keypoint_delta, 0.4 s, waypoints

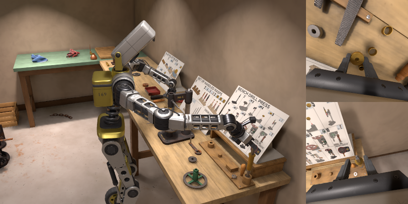R 480 749 1089, 67 71 24, 35 -1 -94, 40. L 157 990 1934, 0 100 0, -57 0 82, 39. Base. Camera 1005, 1 44 90, 100 -1 0

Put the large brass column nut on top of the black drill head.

R500500500 L503442485492501477508501523 B500500500
